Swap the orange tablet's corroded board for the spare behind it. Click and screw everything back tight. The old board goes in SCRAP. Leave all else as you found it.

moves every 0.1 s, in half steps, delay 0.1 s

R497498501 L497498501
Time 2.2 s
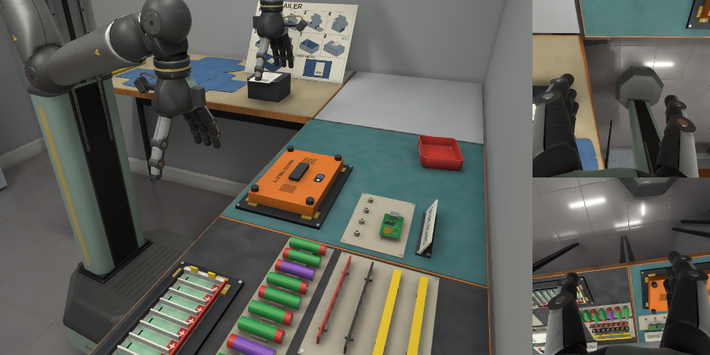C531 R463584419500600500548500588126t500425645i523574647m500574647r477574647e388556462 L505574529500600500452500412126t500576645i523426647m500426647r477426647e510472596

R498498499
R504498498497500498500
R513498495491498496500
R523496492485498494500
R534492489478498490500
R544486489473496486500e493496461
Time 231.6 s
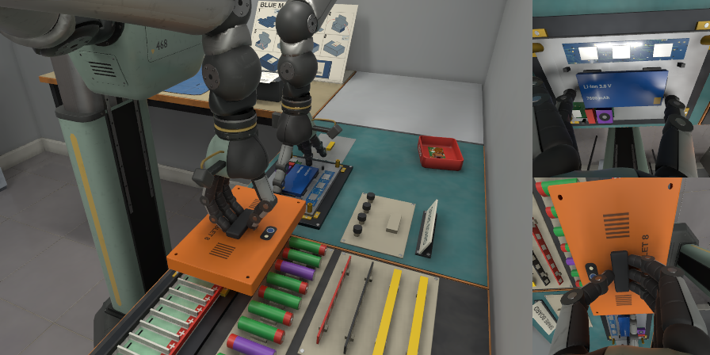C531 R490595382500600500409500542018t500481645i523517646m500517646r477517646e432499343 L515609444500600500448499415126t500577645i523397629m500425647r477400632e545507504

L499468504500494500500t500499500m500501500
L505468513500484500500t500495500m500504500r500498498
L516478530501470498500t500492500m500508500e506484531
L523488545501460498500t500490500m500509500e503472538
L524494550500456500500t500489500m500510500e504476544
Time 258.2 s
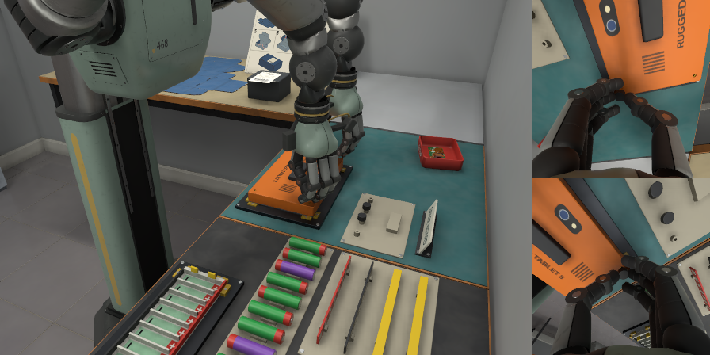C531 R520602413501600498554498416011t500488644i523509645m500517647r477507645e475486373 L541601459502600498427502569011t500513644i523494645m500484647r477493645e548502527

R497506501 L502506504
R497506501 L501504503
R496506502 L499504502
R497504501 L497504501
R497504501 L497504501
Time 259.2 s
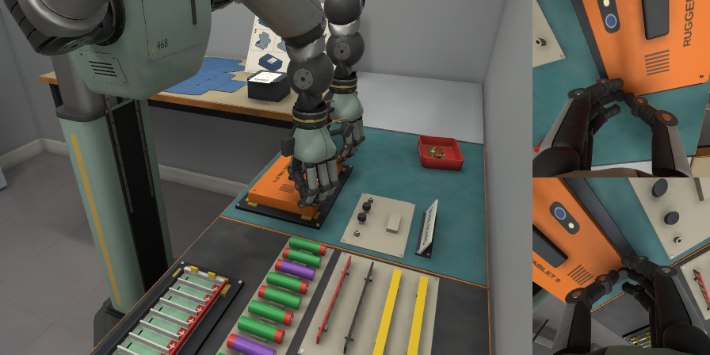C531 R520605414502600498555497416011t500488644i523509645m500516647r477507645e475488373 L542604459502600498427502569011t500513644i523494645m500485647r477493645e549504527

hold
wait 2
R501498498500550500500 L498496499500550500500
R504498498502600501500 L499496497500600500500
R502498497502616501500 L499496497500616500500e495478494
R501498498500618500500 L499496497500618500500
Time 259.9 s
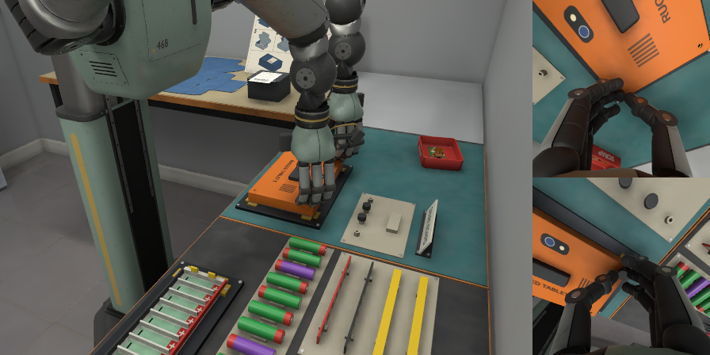C531 R520605414500600498510498401011t500487644i523509645m500516647r477507645e476490371 L542604459501600498467502594011t500514645i523494645m500485647r477493645e548503527

R499498497500618500500 L498494499500618500500e493476493
R499496497500618500500 L498492499500618500500
R499496497500618500500e500520490 L498492499500618500500e492474487
R497496498502618501500 L497494501500618500500e488470482
R496498499503618499500 L497494501500618500500
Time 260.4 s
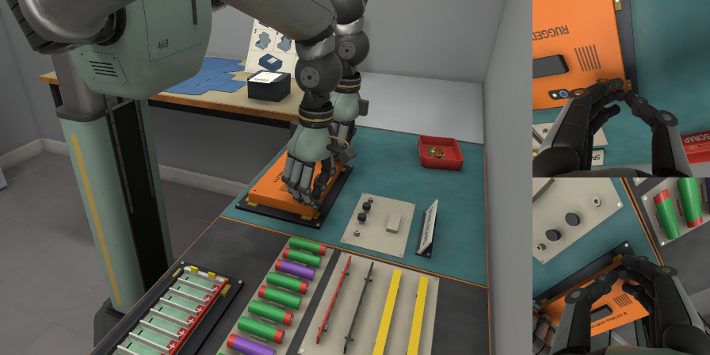C531 R521604413498600499415498447011t500487645i523509645m500515647r477507645e476497368 L542604458498600498571502571011t500514645i523494645m500485647r477493645e546496525

R497498501500618500500 L497494501500618500500
R497500501502616501500e498524489 L497494501500616500500
R497500501502618501500 L497496501500618500500
R497498501500618500500 L497496501500620500500
R497500501500618500500e498504496 L499496502500620500500e491488484
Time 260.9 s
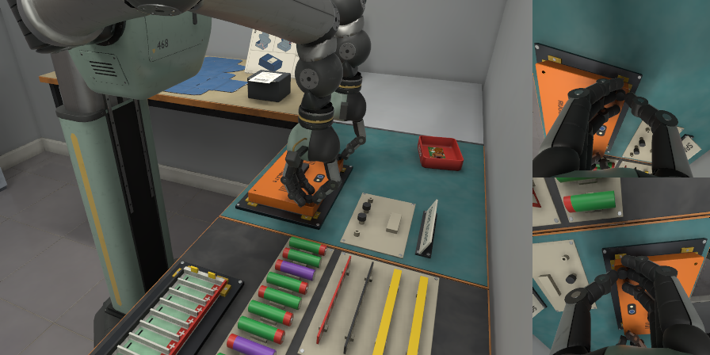C531 R521604413498600502416498554011t500487644i523509645m500515647r477507645e474503364 L542603458498600501594502467011t500514645i523494645m500485647r477493645e543489520

R497498501502618501500e497496498 L499496502500618500500e500504493
R499498502502618501500 L498496503500618500500e502506494
R499500502502618501500e496516492 L498496503500618500500e502508497
R497498501501618498500e497498498 L499496502500618500500
R497498501500618500500 L499498502500616500500m500511496e501504498
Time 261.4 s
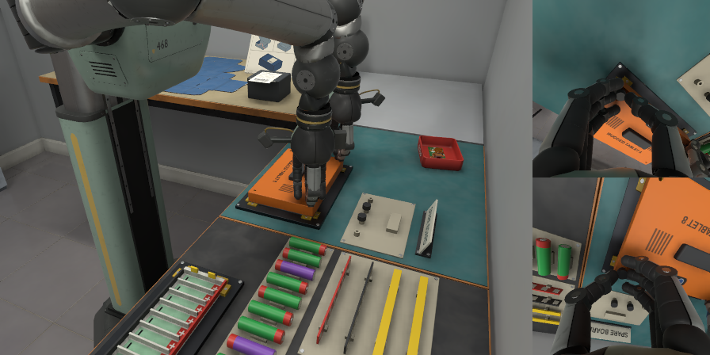C531 R520604413501600503512497599011t500487644i523509645m500515647r477507645e473506362 L542603458500600503510503401011t500514645i523494645m500485647r477493645e542489518

R498498503502616501500e501514496 L498496503500616500500
R499500502503616499500e502506501 L501498503500618500500
R499498502503618499500e501492503 L499498502500618500500m500510496
R499498502502618501500 L499498502500618500500e501502503
R499498502502610501500t500505499m500493497 L499498502500610500500t500494498m500507497
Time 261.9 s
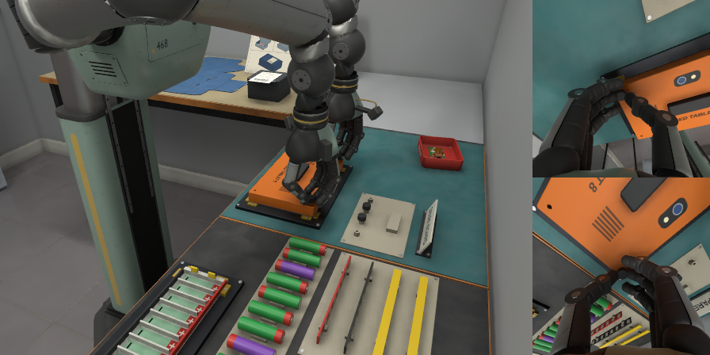C531 R520604413503600501594497533011t500487644i523509645m500515647r477507645e472506362 L541603458502600502415503447010t500514645i523494645m500487647r477493645e540485517

R499500502500570500500t500502500m500497499 L501500503500568500500t500499500m500502500
Rt500499500m500501500 L499500502500522500500t500501500m500499500
Ri500501500r500501500 Lt500501500i500499500m500498500r500499500
Rt500499499i500502500r500502500 Lt500501500i500498500r500498500
Rt500499500m500501500 Lt500502500m500498500
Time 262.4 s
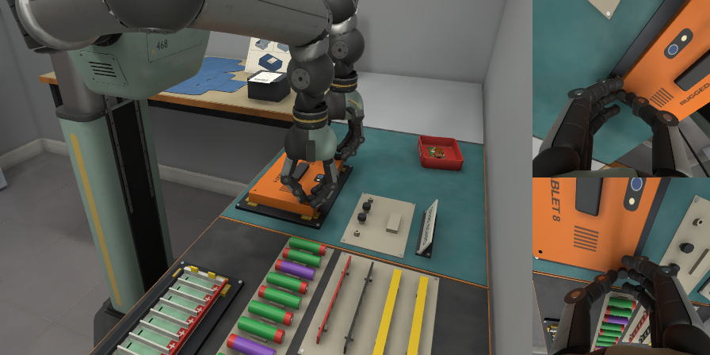C531 R520604413503600500600497492014t500486645i523510645m500517647r477507645e473508362 L542603458503600501401503486012t500515645i523494645m500486646r477492645e540485518

R499498502t500497500i500504500m500503500r500504500 Lt500504500i500496500m500497500r500496500
Rt500492500i500508501m500506500r500510501 L499500502t500508500i500490501m500494500r500491501
R499498502500486500500t500493500i500508501m500505500r500510501 L499500502500486500500t500508500i500489501r500490501
R499496502500440500500i500506501m500502500r500508501e499486502 L497498501500440500500t500504500i500491501r500492501
R497496501498400499500m500499500 L498496499500400500500t500501500i500495501m500499500
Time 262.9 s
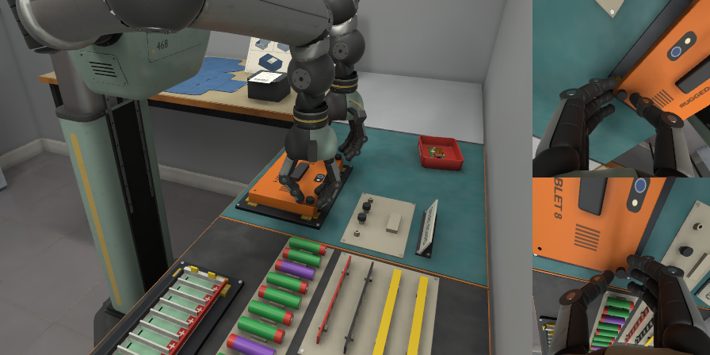C531 R520604413503600500600497503025t500479645i523518646m500522647r477517646e473508362 L542603458502600501403503475025t500522645i523483646m500480646r477483646e541485518

R499496502498386499500 L500496500501386498500
R497500501498384499500i500501500r500502501e502482508 L499498502501384498500
R500498500498380499500 L497498501498382499500i500499500
R499498502498380499500 L499498502498380499500
R499498502497382501500e505480513 L499500502500382500500e510526507
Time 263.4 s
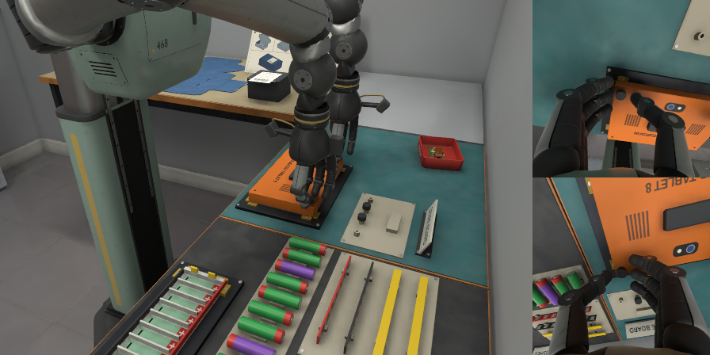C531 R520604413502600502544497590025t500478645i523520646m500521647r477520647e472502363 L542603458501600502477502403026t500523645i523480646m500479646r477480646e544492520

R499498502497382501500 L499500502501382498500
R499498502498382499500e507476517 L499498502501382498500
R499498502500382500500 L499498502500382500500
R499498502498384499500 L499498502500384500500
R499500502498384499500e510476521 L499500502500384500500e508524510
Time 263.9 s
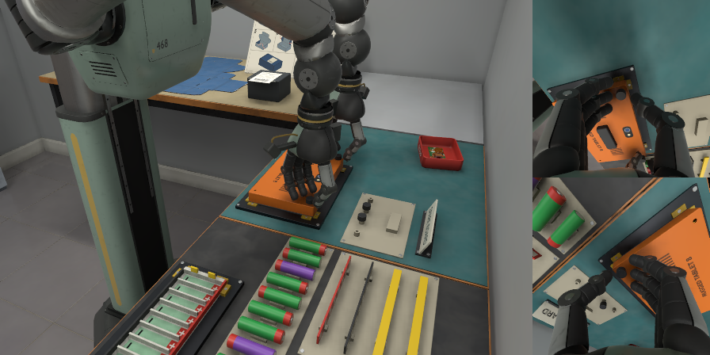C531 R521604413499600502438498578025t500478645i523520646m500521647r477521647e474496367 L542603458498600502578503438026t500523645i523480646m500479646r477480646e547499524

R499498502498384499500 L497500501500384500500
R497498501498382499500 L497498501501382498500e503508507
R496500502497382501500 L497498501501382498500e501502506
R497498501498382499500e506494512 L497498501500382500500e503506507
R499498502500382500500 L499500502500382500500
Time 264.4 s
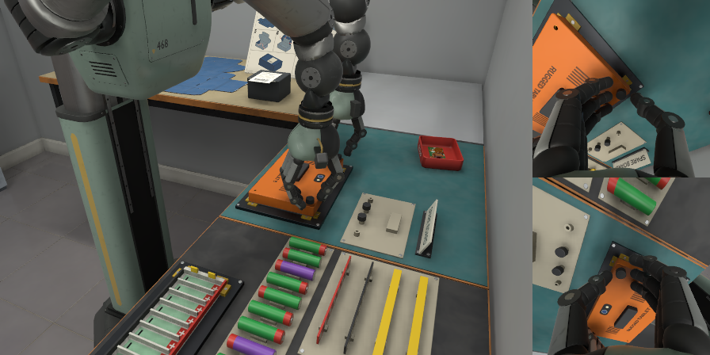C531 R521604413498600499402498479025t500478645i523520646m500521647r477521647e476489372 L542603458498600499590502543026t500523645i523480646m500479646r477480646e548503527

R497500501498384499500e504506501 L497498501500384500500e501504503
R499498502498382499500 L497498501500382500500e499496502
R497498501498382499500t500502500i500498500m500497500r500497500e501496506 L497498501501382498500t500497500i500502500m500502500r500501501
R497498501498382499500t500504500i500496500m500495500r500495500e500500500 L497498501501382498500t500495500i500505500m500505500r500504500e499502497
R497498501498384499500t500504500m500495500r500495500e499506494 L499498502498384499500t500495500e498496496
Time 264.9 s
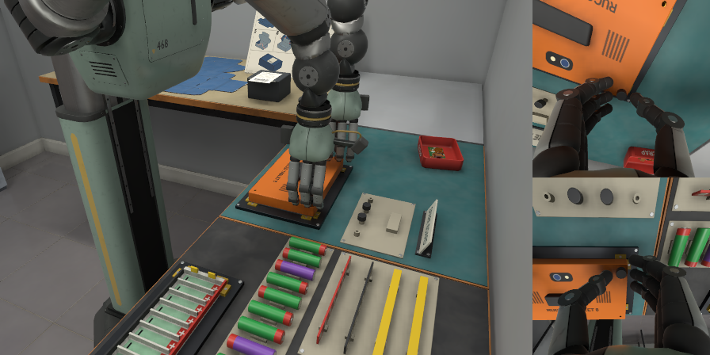C531 R521604413500600497476497403023t500479645i523519646m500520647r477519647e476488374 L542603458500600498501502600024t500522645i523480646m500480646r477480647e549505528

R497500501498384499500t500504500i500496500m500494500r500495500 L497500501498382499500t500495500i500505500m500505500r500505500
R497502501500398500500t500504500i500496500m500494500r500495500 L497502501500398500500t500495500i500505500m500505500r500505500e503516495
R497502501500442500500t500504501i500496501m500494500r500495500 L499502502500442500500t500495500i500505500m500505500r500504500
R499500502500482500500t500504500i500496500m500499499r500495499 Lt500497500i500505500m500502500r500505500
Rt500499500i500495500m500500499r500494500 Lt500500499i500505500m500499500r500505500
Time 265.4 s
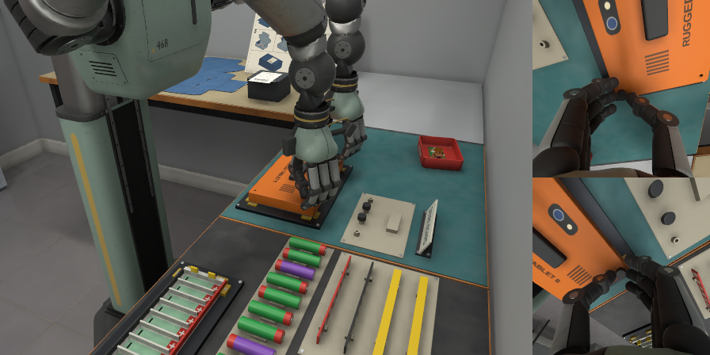C531 R520605413502600498555497416013t500484645i523513647m500514648r477512647e475487374 L542603458502600498428503569012t500516645i523488647m500486647r477487646e549506528

Ri500495500r500495500 Li500505500r500505500
Ri500495500r500495500 Li500505500r500505500
Ri500495500r500496500 Li500505500r500505500
Rt500503499i500499499m500498499r500499499 Lt500496499i500500499m500503499r500500499
Rt500507498i500499499m500496499r500499499 Lt500492498i500501499m500505499r500501499
